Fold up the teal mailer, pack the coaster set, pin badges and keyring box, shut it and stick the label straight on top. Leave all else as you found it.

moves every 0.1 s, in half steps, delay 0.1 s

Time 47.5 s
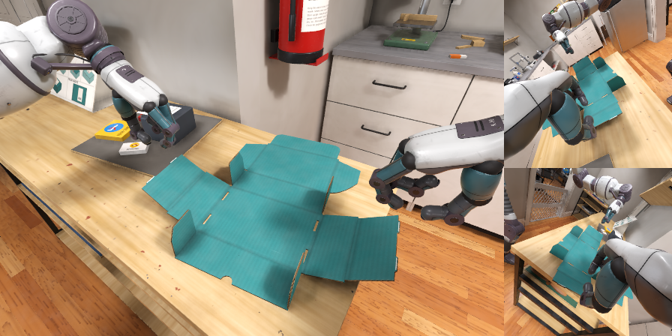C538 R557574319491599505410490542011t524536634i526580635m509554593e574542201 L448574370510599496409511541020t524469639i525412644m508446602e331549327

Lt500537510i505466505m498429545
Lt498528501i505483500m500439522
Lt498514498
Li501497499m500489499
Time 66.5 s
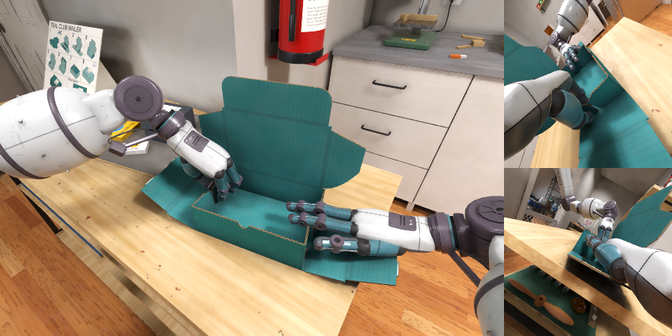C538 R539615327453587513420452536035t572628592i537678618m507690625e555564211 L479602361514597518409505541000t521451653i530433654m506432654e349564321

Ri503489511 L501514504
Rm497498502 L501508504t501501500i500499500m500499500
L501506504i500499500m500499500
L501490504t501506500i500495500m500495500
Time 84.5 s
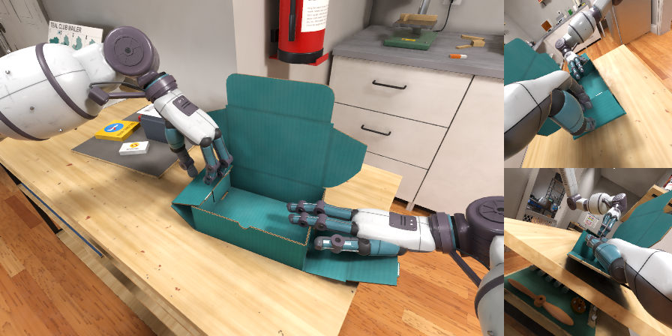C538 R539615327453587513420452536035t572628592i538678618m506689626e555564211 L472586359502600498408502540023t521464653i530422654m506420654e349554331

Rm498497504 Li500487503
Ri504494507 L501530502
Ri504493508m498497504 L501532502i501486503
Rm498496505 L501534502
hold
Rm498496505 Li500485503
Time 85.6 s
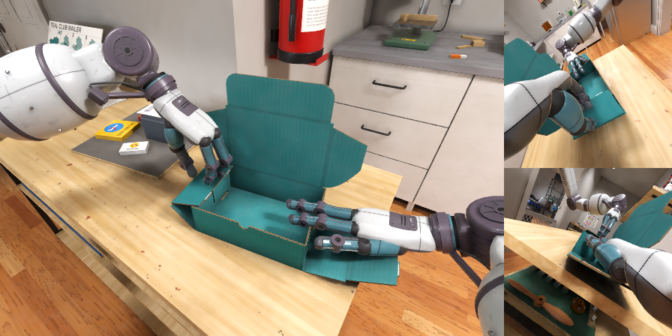C538 R539615327453587513420451536036t572628592i537676621m506693623e555564211 L472586359502600498408502540025t521465653i530421654m506419654e348554331

Ri504496504m498494506 L501504502t500511500i501467500m500489500
Rm498494506 L500494500501500498500t500512500i501464499m500489500
Rm497493507 L496496501496500487500t500510500i500469498m500491500
Rm497494507 L487504506491500476500t500506500i500490498
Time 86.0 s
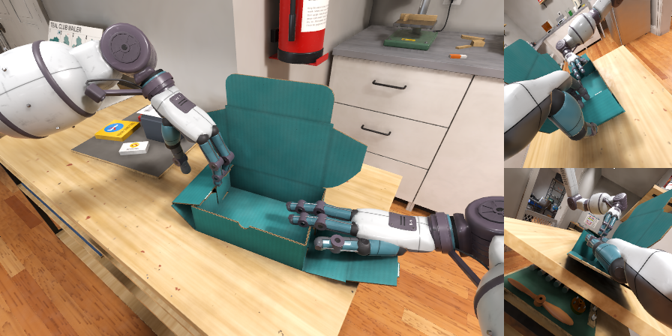C538 R539615327453587513420452536035t572628592i538678619m507690625e555564211 L471585359503600498408504540062t521478653i531387654m506405654e347554331

Rm497493507 L477512508485500463500i499514501
Ri504494506 L476520509481500455500i500520502
Rm496495505 L476528511481500455500i500517501
Ri504494507m496498502 L482530509482500459500
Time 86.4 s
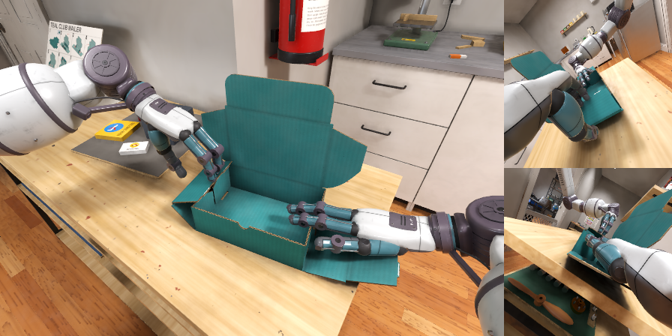C538 R539615327453587513420452535032t572628592i538677619m507685629e555564211 L468586360530595487413532538063t521482653i530396655m506402654e339559323

Ri504494507m496499502 L489536505484498467500i500505500
Rm496499502 L497538503489498474500
Ri504494506 L502534501493500483500m499500500
Ri504495506 L502524501495500491500i499502500
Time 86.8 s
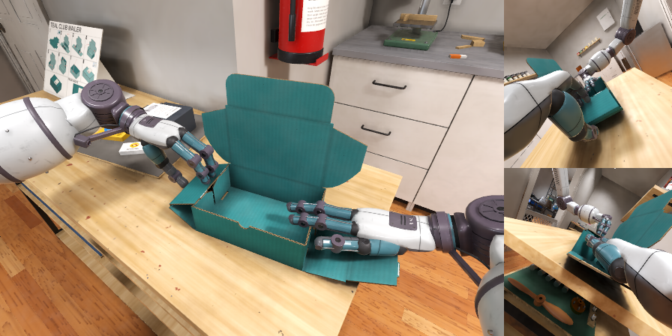C538 R540615327453587513420452535034t572628592i538677620m507689627e555564211 L467592361550584479423554533060t521482653i530402655m506401654e338567312

Rm496497504 L502516501
hold
Rm496497504 Lm500501501
hold
Rm496496505 L508514500501500502500i500502500
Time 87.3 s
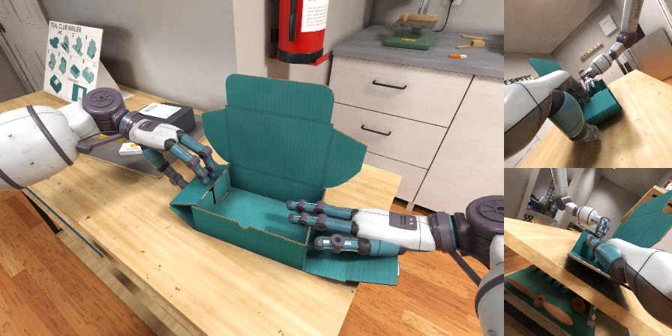C538 R539615327453587513420452535036t572628592i538678619m506691624e555564211 L466592361553581478425558533061t521482653i530402655m506401654e339569310

Rm496496504 L517516495499500498500
Rm496496504 L526514490497500497500m500501501
Rm497496504 L532508489497500497500
Ri504494506m497495505 L536500488497500497500i500499500
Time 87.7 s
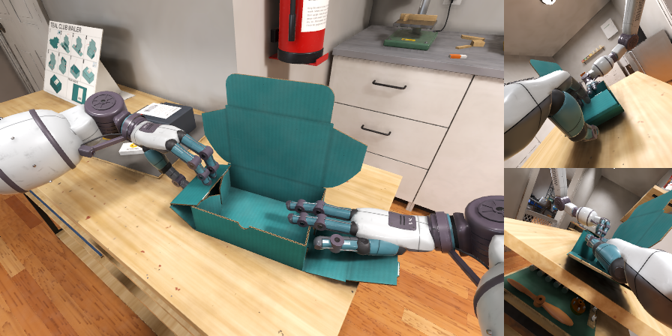C538 R539615327453587513420452536035t572628592i538678618m505690625e555564211 L469592360557579476428562532057t521482653i530404655m506405653e340570309

L534496486496500495500i500499500m500496503
Ri504493507 L530492487497500497500i500498500m500496502
Rm497495506 L526488490
Ri504494507 L525488493500500500500t500499500m500500499
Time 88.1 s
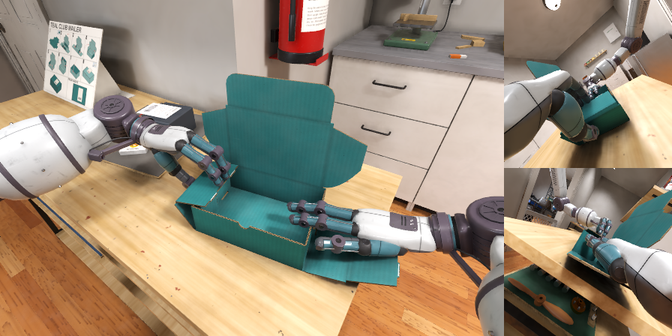C538 R540615327453587513420452535034t572628592i538677619m506689626e555564211 L475590357560576475430565530061t521483653i530402655m506401656e344573308

Ri504494507m498496505 L523494492
Rm498497504 L519496495t500497500
L512500497t500497500m500502499
Rm497497504 Lt500492500i500503500m500503499
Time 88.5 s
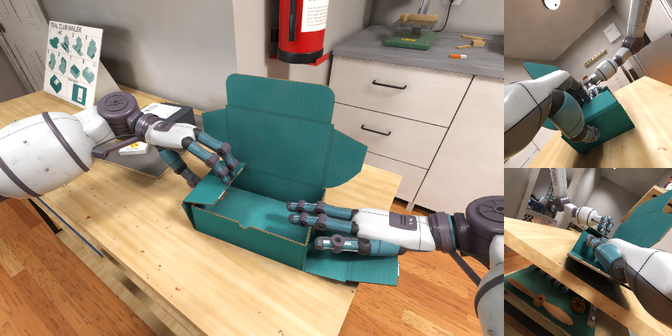C538 R539615327453587513420452535035t572628592i538677619m507690626e555564211 L479588355560576475430565530066t522487653i530401655m506399655e346573308

Lt500486499i500507499m500506498
Lt501479498i500511499m500508498
Rm496496505 L502500501499500498500t501477497
Rm495496504 L502496501496502495500t501479498
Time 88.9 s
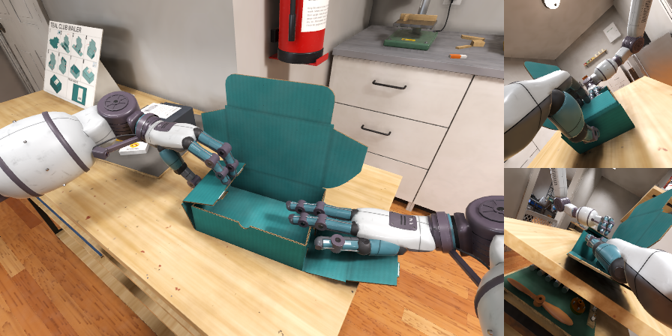C538 R539615327453587514420451535035t572628592i538677620m507691625e555564211 L478588356559576475430564530064t521486653i530404654m506400655e347573308

Rm495496504 L504490501496502493500t501483498i500507499
Ri504494506m495496504 L508484500t500486499i500505499m500505499
Rm496495505 L512482497t500488499i500504499m500504499
L510490497t500489499i500503499
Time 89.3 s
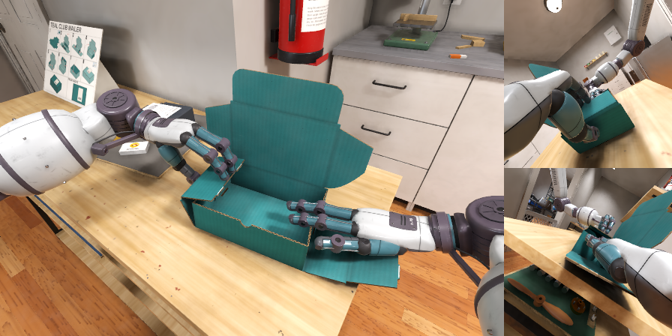C538 R539615327453587513420451535035t572628592i538677619m506690625e555564211 L478585356561575473431566530063t522486653i530404654m506400655e347573309

Lt500489500i500503500
Rm497496505
Rm497497504 Lt500487499i500504500
Ri503494507m497496505 Lt500485499i500505500m500505499
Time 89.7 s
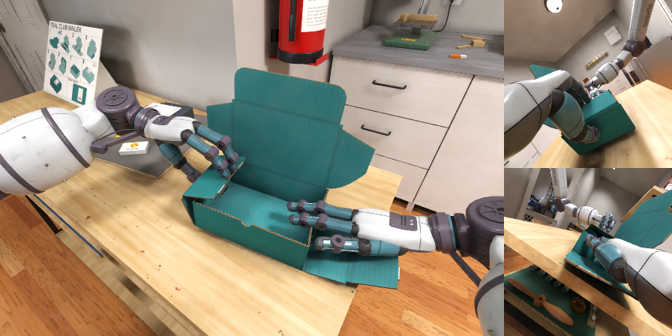C538 R539615327453587513420451535034t572628592i538677619m506689626e555564211 L479585355561575473431566530065t521487653i530403655m506400655e347573309

Rm497496505 L501504502t501477498i500510499m500507499
Ri503495507 L495510504t502469496i500515498m500511498
L491514505t502469495i500516497
Ri504494507 L491514505
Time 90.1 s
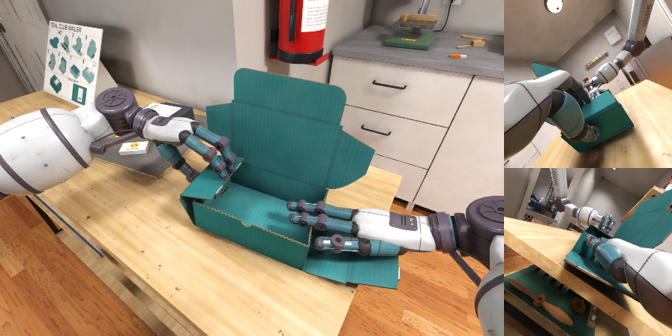C538 R539615327453587514420451535036t572628592i538679618m506690626e555564211 L477586356561575473431566530060t522484653i530405655m506401655e347573309

Ri504494507 L495512504
Ri503493508 L501510502499500498500t501475496
Ri503494507m496496504 L506508500502500506500e493492510
Ri503494507 L510506499507500519500e489478526
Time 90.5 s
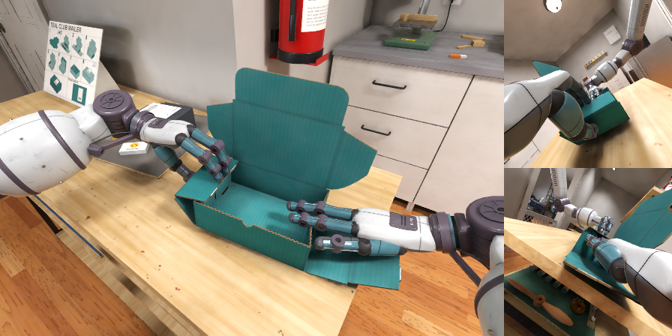C538 R539615327453587514420451535036t572628592i538679618m506689626e555564211 L476588357560576474431565531053t522478652i530407654m506403655e345573308

L513506496510500526500
R499522498i503493507 L515508496512500528500
Rm497498502 L513518496513500530500
Ri503492508 L515524496513500532500
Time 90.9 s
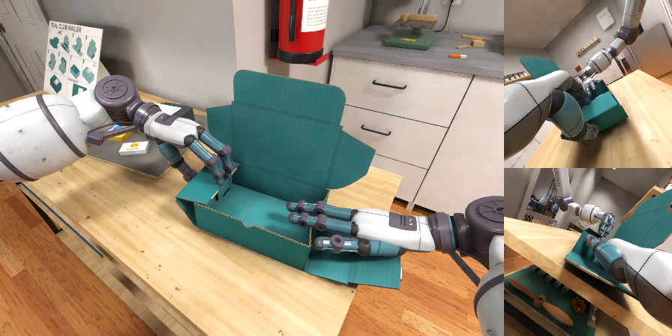C538 R539615327453587513420451535035t572628592i538678618m506689627e555564211 L476589357546587480421550535053t521480653i530409653m506405654e344568315

Ri503492508 L513526496513498530500
Ri503492509 L508526500511500526500t502471494i500516497m500512498
Ri503491509 L506538500508500523500
Ri503493508m498497504 L506548500506500521500
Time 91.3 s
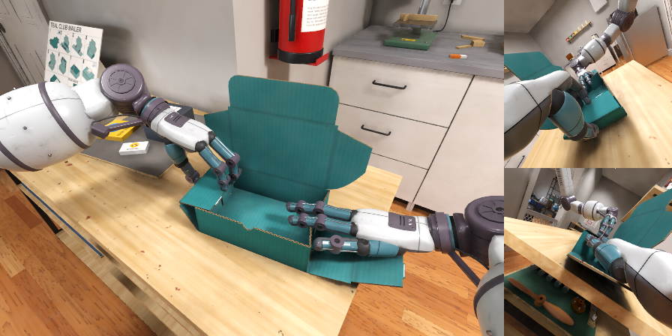C538 R539615326454588513420452535034t572628592i538677619m505689626e555564211 L478590356533593486415536538053t522480653i530409653m506404653e345564320

Ri503492508 L506558500506498521500
Ri503492508m499498503 L504566501507498523500
Ri503493508 L504568501
Ri504494506
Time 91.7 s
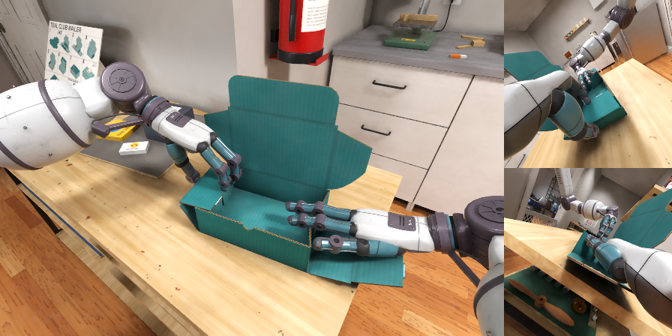C538 R539615326453588513420452536034t572628592i537675621m505690626e555564211 L478590356532594488414534538053t522480653i530409652m506404652e346563321

L504568501
Ri504494507m500497504
Ri504493508
Ri504493508m500497504 L504556501503498518500
Ri504493507m499495506 L502536501497500505500
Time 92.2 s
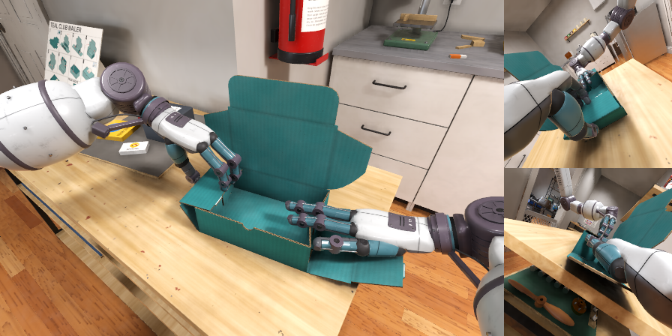C538 R539615326453587513420452536036t572628592i537677620m506692624e555564211 L478590356533594488414535538053t522480653i530409652m506404652e346563321

L495516505491500492500
Rm498494506 L486500508488500480500
Ri504494507m496494506 L480490512486500473500
Rm495496504 L475488513484500467500
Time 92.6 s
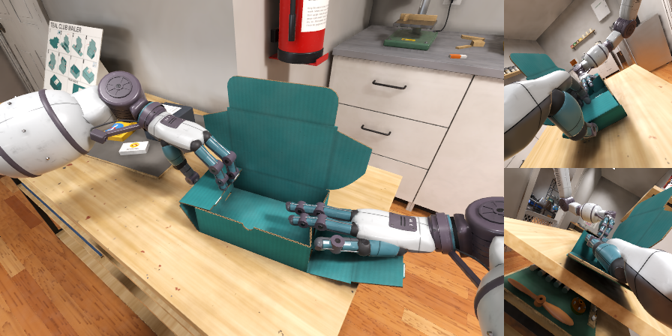C538 R539615327453587513420451535035t572628592i537677620m509690625e555564211 L476590356543589481419546536051t521477653i530407654m506403655e343567317

Ri504494507m495497503 L476498511486498466500
Ri503493508m496497503 L480510510487498468500
Ri502493508 L488512508489500476500
Rm497498502 L495512505
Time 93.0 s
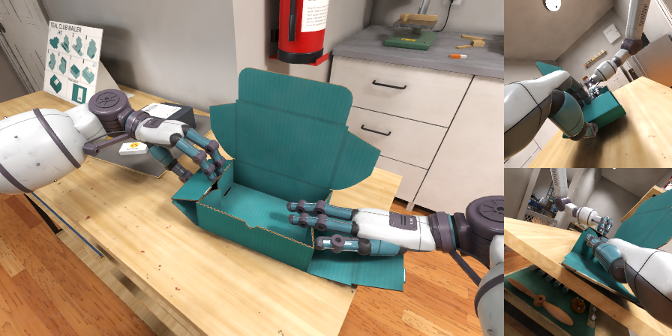C538 R539615327453587513420452535034t572628592i540678618m506688627e555564211 L472588359562574474432567530050t521476653i530408654m506405655e343572308

Ri501493508 L501508502
Ri500493508m498499502
hold
Ri500492508m499498503
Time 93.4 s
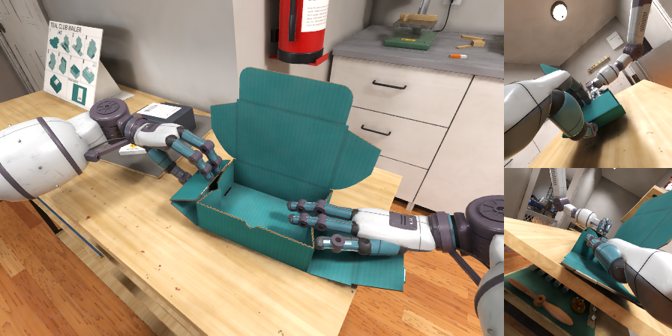C538 R539615327453587513420452535035t572628592i539678618m505689626e555564211 L471589359565571472435571529049t521476653i530408654m506405655e344573306

hold
Ri500492508m499496505
Ri500493508
Ri501493508 Lt502479496i500514497m500509497
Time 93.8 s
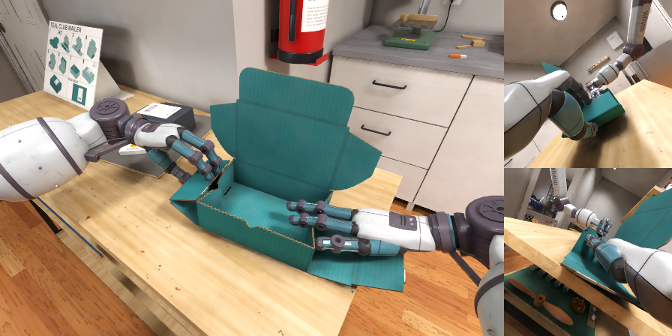C538 R539615327453587513420452535034t572628592i538676620m506690625e555564211 L471589359565571472435571529048t521475653i530409654m506405655e344573306

L501510502t501494499i500505499m500503499
Ri502493508m497496505 L499516502t499510501i500495501m500495501
Ri503495506m496496505 L499520502t499515502i500490502m500492502
L501518502i500492501m500494501
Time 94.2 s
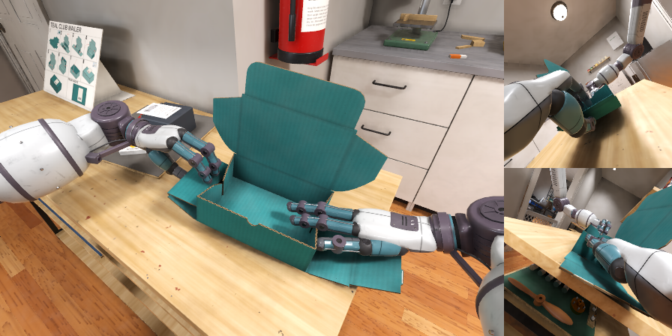C538 R540615327453587514420451535034t572628592i536676621m508690625e555564211 L471591359565570472436571528034t522466651i530415653m506410654e344574306

Ri503495505m495495505 L502516501t500505500i500496500m500496500
Ri504495505 L502512499t500504500i500496500m500496500
Rm495496504 L501508502t500508500i500494500m500494500
Rm495496504 L497502503t500510501i500492500m500494500
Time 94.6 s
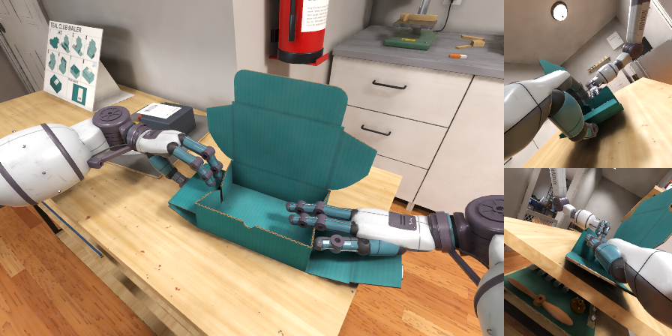C538 R539615327453587513420452535034t572628592i536676621m508689626e555564211 L471593359565570472436571528053t521478652i530406654m506403655e345575305

Ri505496505 L493496504t500510501m500497500e491492507
Ri505496504m494496504 L491490505m500499500
Rm495496504 L484480509t500501500i500498500
Ri505496504m495496505 L475472513t500497500
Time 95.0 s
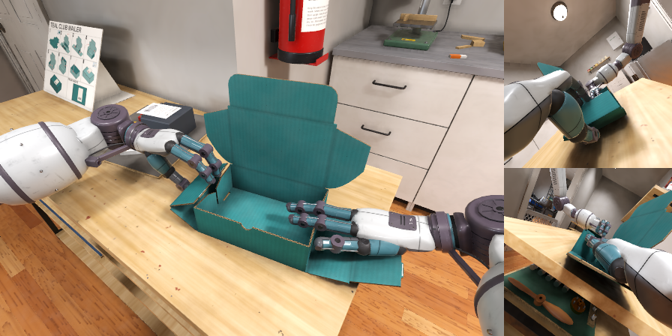C538 R539615327454588513420452535034t572628592i537677620m506689626e555563211 L470592359565570472436571528071t521489653i530398654m506398655e343573306

Ri505496504m495495506 L469468517
L469470515
Ri505496504m495496505 L478482510
L491494507
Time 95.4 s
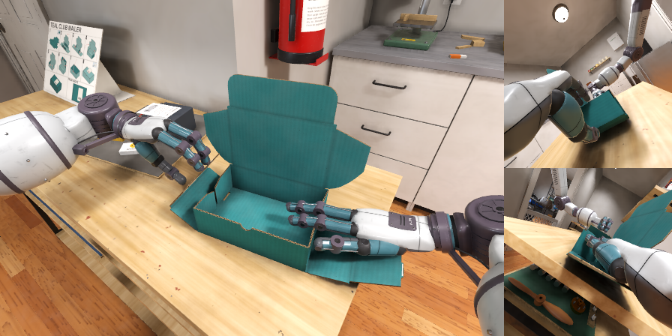C538 R539615327454588513419452535034t572628592i538677620m506689626e555564211 L464586362565570472436571528069t521487653i530397654m506398655e339571307

Ri504496505m496497504
hold
hold
Ri503495506
